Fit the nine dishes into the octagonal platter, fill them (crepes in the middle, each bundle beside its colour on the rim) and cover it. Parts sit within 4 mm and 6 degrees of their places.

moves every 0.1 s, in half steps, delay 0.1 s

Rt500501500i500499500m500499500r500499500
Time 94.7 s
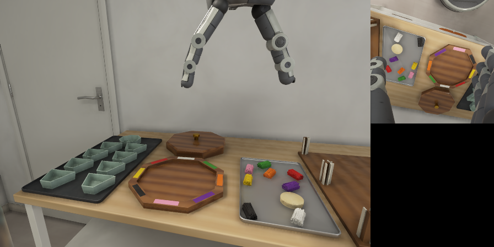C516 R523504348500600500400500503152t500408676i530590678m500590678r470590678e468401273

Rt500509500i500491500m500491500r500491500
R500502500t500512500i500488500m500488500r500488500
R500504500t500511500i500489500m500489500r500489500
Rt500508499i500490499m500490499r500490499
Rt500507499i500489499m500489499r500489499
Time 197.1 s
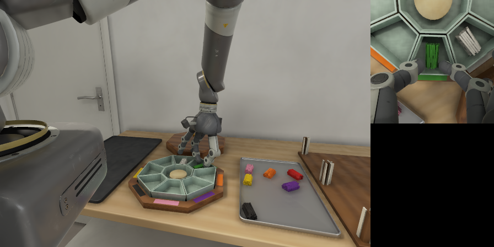C516 R514581419490599494447500585022t500476676i530609668m500522679r470609669e514447350

R506472500t500497500i500510493m500503499r500510492
R538464495500496500500i500508494r500506494
R573464490500492500500i500505496m500503500r500505496
R596476488500492500500t500498500i500502498r500503497e523514475
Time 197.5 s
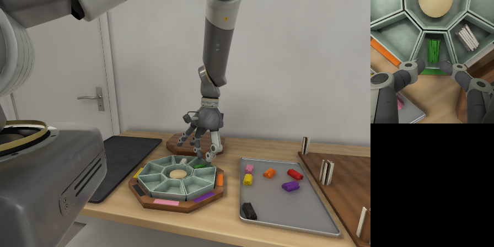C516 R519575419490599494445500584026t500474676i530623659m500524678r470619662e515444346

R605490486498490499500i500503497e528528480
R607498486498488499500r500505496
R607500486500490500500r500505496
R607502486500490500500i500504496
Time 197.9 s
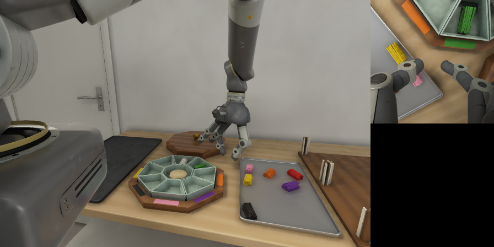C516 R542573416490599492438500579029t500473676i530622660m500525678r470619662e521451343

R607504486500488500500r500505496
R604508488499488498500
R596512488499490498500i500503497
R566516492501494498500r500502498
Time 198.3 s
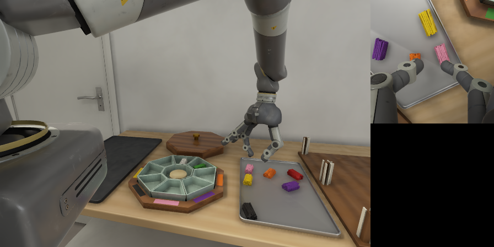C516 R566574413491599491432500573029t500473676i530621660m500525678r470623659e525462345

R536518497e510532501
R513510499i500503497
hold
hold
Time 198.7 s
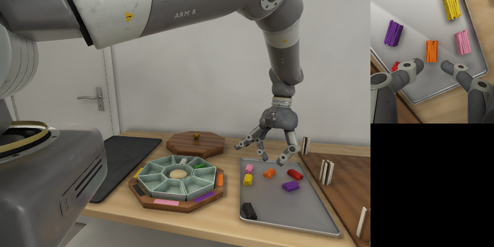C516 R573577412491599491431500572029t500473676i530620661m500525678r470623659e526467345

Ri500503497
R499502502
R499510502500498500500
R498520499i500503497
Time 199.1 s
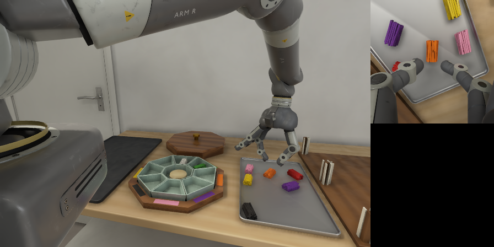C516 R573577412491599491431500572029t500473676i530619662m500525678r470623659e526467346

R498530499i500503497
R498536499i500503497
R500532500i500503497
R500524500t500504500i500508493m500495500r500502498
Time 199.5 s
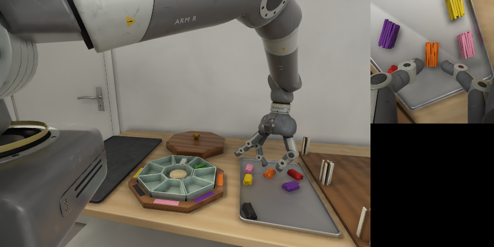C516 R573584412491599491430500572029t500473676i530617664m500525678r470623659e527471347

R500516500t500505500m500494500
R500508500t500505500
R500504500500498500500t500505500m500494500
R498504499t500502500i500503497m500497499
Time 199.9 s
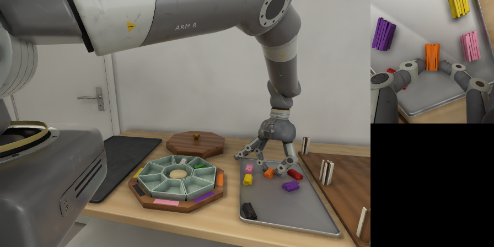C516 R573587412492599491430500572022t500476676i530622660m500521679r470622660e527473347

Rt500504498i500499500m500492497r500499500
Ri500496503r500496503
R498504499500500500500t500506498i500495504m500491497r500494505
Ri500497502m500492498r500496503
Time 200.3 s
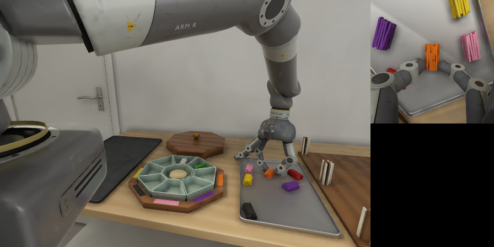C516 R573587412492599491430501571020t500477676i530616665m500520678r470616664e527473347

Ri500499501
hold
Ri500502499r500501499
R498502499
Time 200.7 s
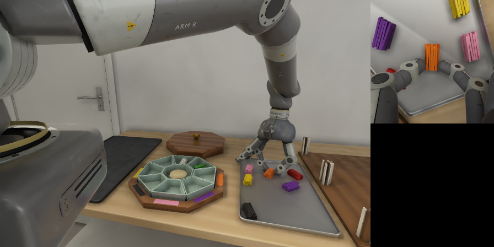C516 R573587412492599491430501571020t500477676i530612667m500520678r470610669e527472347

R498500499
R498490499
R494476498500502500500
R473454493500516500500i500499501r500504497
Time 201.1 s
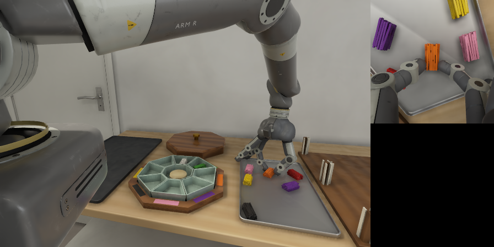C516 R573584412492599491430501572020t500477676i530613667m500520678r470608670e527470347

R446442486502530501500
R421452479502542501500e489418454
R403472477501552502500
R395488475501556504500
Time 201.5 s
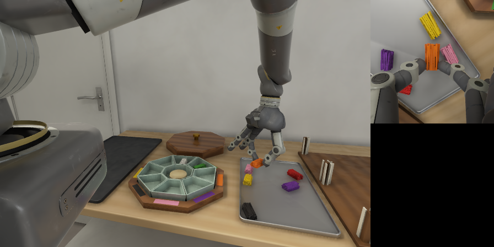C516 R556575408490599496455499589020t500477676i530611668m500520679r470608670e524453338

R393496474501556502500
R393500474501556502500
R395500475503556503500
R401502476504554501500e466448487
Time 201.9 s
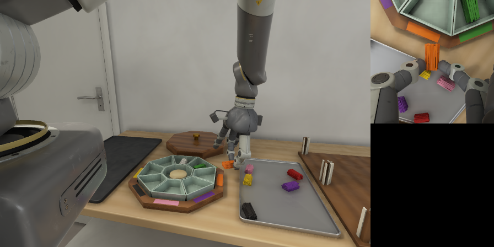C516 R533574402489599502497497600020t500477676i530611668m500520679r470608670e517438333

R408504478502548501500
R436506485501534502500
R467508493499518502500
R489506495
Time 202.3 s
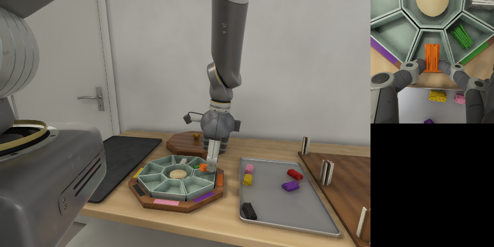C516 R518576399490599506524496597020t500477676i530611668m500520679r470608670e511431333

hold
hold
hold
R499508504498500501500
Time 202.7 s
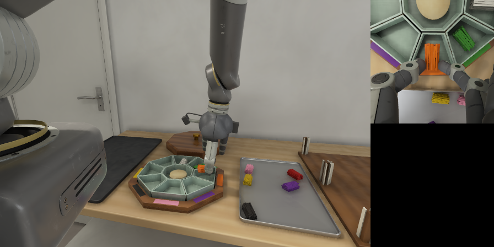C516 R518576399489599506524496597020t500477676i530611668m500520679r470608670e511431333

R499516504493500502500
R501522504
R501526502
R500520500
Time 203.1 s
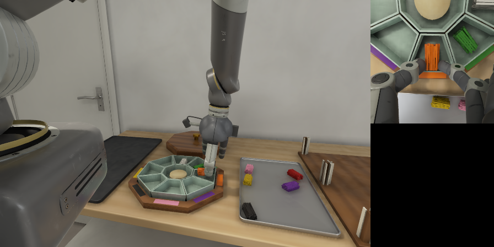C516 R518581400488599503524500597020t500477676i530611668m500520679r470608670e512435337

R498512499t500504499i500501499m500494498r500503498
Rt500501500m500498500r500501499
Rt500499500i500501500m500501500r500501500
Rt500498500i500502499m500502500
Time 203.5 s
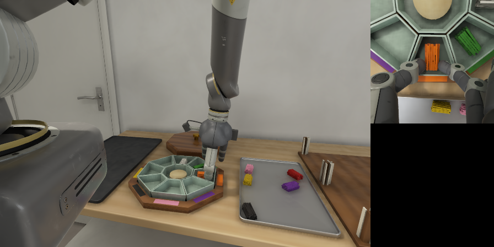C516 R518582400488599503524500597021t500476676i530609670m500521679r470608671e513436338

Rr500501499
Rt500500499i500505496r500505496
Rt500501500i500508494r500509493
R500498500t500501500i500509493r500510493
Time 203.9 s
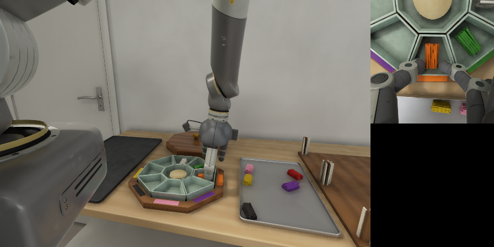C516 R518582399488599503524500597023t500476676i530614666m500522679r470611667e513436338

R500488500i500509493r500510492
R504474499t500497500i500506495m500503499r500508494
R533466494500492500500i500505496r500505496
R562464491500484500500
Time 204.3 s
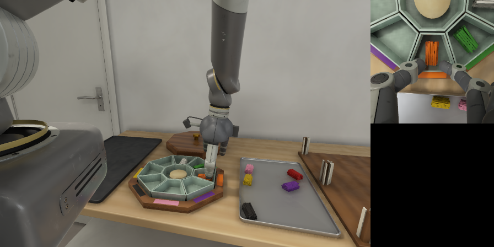C516 R520577399489599503521499598026t500475676i530622659m500523678r470620661e512433335

R585474489498478501500i500502498r500504496
R594488487498476501500i500502498e534532474
R596498488500476500500i500503497e537538477
R599500486500476500500r500501499e533538484
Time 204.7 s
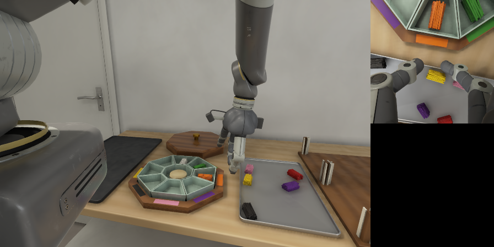C516 R541574396488599500504500600028t500473676i530622660m500525678r470624658e519439329

R597500486500474500500e529540491
R597500486501474498500e526540494
R597502486501476498500e525544498
R597502486499476498500e526548505
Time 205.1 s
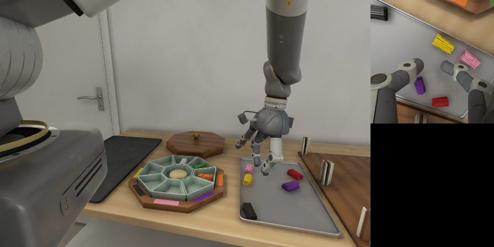C516 R562574393488599498484500599028t500473676i530622659m500525678r470624657e525449327

R594506487498474499500
R587510490500476500500
R560514493501484498500
R532514496501492498500
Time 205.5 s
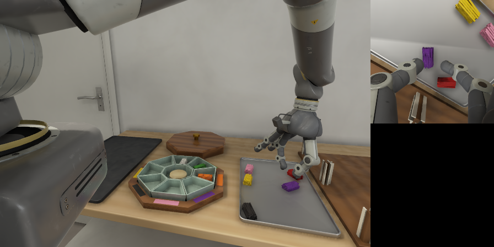C516 R580576391488599496468500595028t500473676i530622659m500525678r470624657e530460330

R513508499
hold
hold
hold
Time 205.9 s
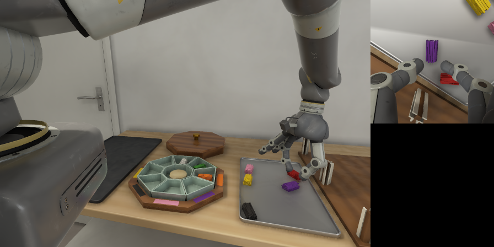C516 R582577391488599496467500594028t500473676i530622659m500525678r470624657e530462330

R498508499
R500520500
R500532500
R500536500501500498500
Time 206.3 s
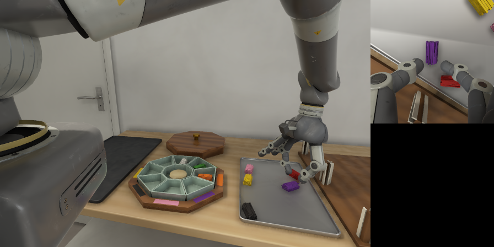C516 R582581391488599496467500594028t500473676i530622659m500525678r470624657e531464331

R499532502
R499524502t500504500i500503497m500497500
R500514500t500505500m500496500
R498508499t500505500
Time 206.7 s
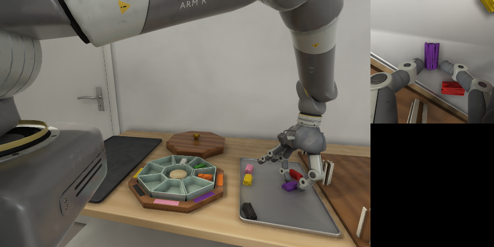C516 R582587391489599496467500594024t500475676i530622660m500523678r470624657e532467332

Rt500505500i500503497m500496500
Rt500501500m500500501
Rt500503499i500502498m500496499r500498502
Rt500504498i500498501m500494497r500493506
Rt500505498i500496503m500492497
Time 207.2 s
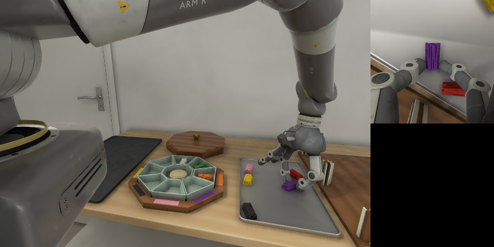C516 R582587391489599496467501594021t500477676i530621661m500521678r470624658e532467332

Ri500495504m500493498r500492506
Ri500498502r500492506
Rr500492506
Ri500500499r500492505
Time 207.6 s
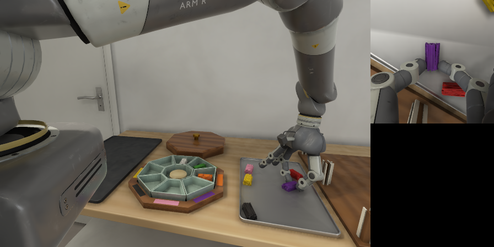C516 R582587391489599496467501594020t500477676i530613667m500520678r470614665e532467332

R500502500i500499500r500492505
R500498500i500498501
R499490502i500494504r500495503
R494478500500502500500t500505499i500493505
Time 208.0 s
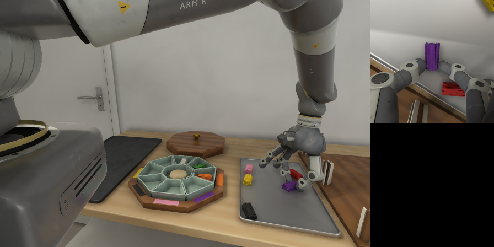C516 R582586391489599496467500594019t500477676i530612667m500520678r470606671e532467332

R472458497500514500500
R446444492500528500500e484432467
R422452490502540501500i500500499e477422463
R408470489502548501500e469422467
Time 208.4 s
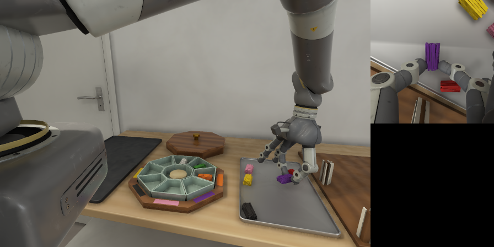C516 R574577390489599498482500598019t500478676i530605672m500520678r470603672e528453326

R400484489501552502500
R396492488501552502500i500498501
R398496486502552501500
R398498488502552501500
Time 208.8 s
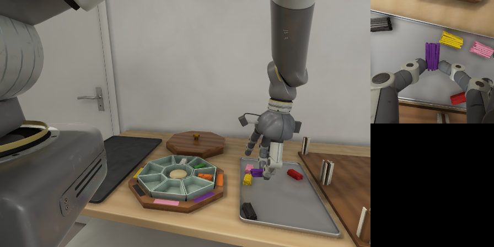C516 R552574387489599504521499598019t500478676i530605671m500520678r470603672e519437322

R396500488501554502500
R398500488499554502500
R397500490500552500500e447450519
R397502490502552501500
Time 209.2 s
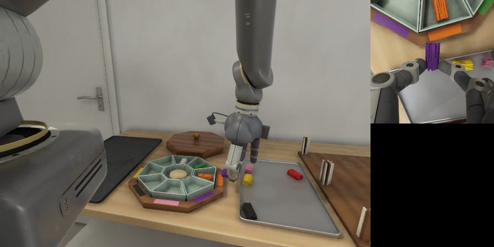C516 R529574385492599508558498581019t500478676i530603672m500520678r470603672e507425326

R402504489502550501500
R412506490500544500500
R440508493500530500500
R470508496500516500500
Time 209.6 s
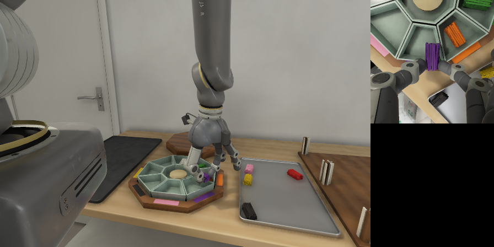C516 R509575382497599512583496556019t500478676i530603672m500520678r470603672e495418333

R488504497499506502500
hold
R500500500
hold
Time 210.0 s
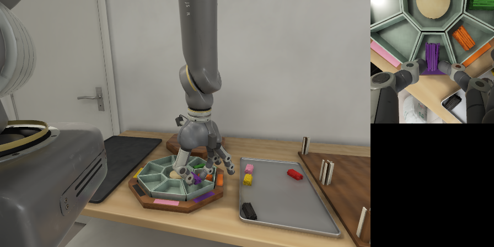C516 R506576382497599512585496552019t500478676i530603672m500520678r470603672e495418334

hold
hold
R499506502497500503500
R501514504497502505500
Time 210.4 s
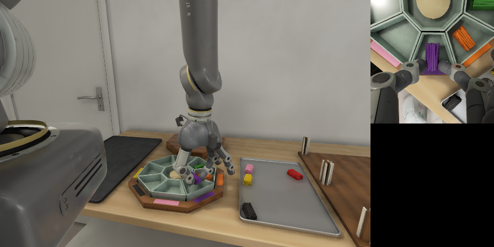C516 R506576382496599511585498552019t500478676i530603672m500520678r470603672e496418335

R503524505497502503500
R502526501
R498520499
R500510500t500503499m500495499
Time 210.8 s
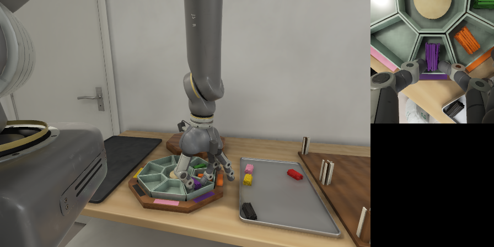C516 R506581383494599510586500551019t500478676i530603672m500520678r470603672e499422338

R500504500t500501500m500498500
Rt500499500m500501500
Rt500498500m500501500
hold
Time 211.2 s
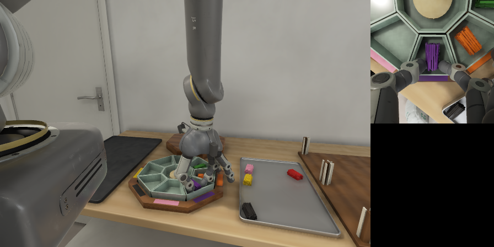C516 R506582383494599510586500551021t500477676i530603672m500521678r470603672e499422339

Ri500505497r500505497
Rt500499500i500513492r500513492
R500498500i500515490r500516490
R500486500i500514490m500501500r500515489
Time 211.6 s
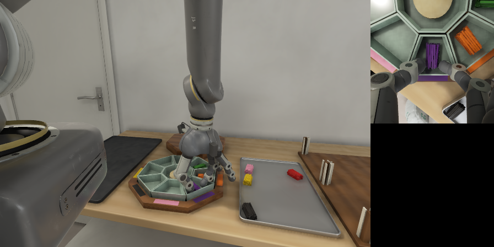C516 R506582383494599510586500551023t500476676i530613666m500522678r470614666e499422338

R505472503500502500500t500497500i500510492m500503500r500510492
R533464515496520499500i500507494
R567464530490542497500i500505496r500503497
R588476541486554496500r500501499e493510533
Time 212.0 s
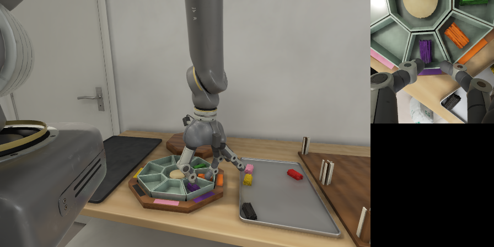C516 R514575386497600507593500537028t500473676i530623658m500524678r470623658e496419338

R597490548485560496500m500501500r500501499e506528549
R601498547484560498500
R603502547484560500500
R601506547484560500500
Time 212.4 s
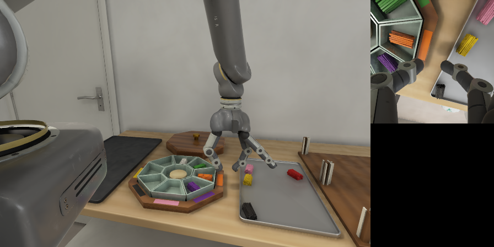C516 R536574396498600496600502491029t500473676i530625657m500525678r470625657e499428349

R592510542485554500500
R565514529492538500500
R535516515496520499500
R513510505498508499500
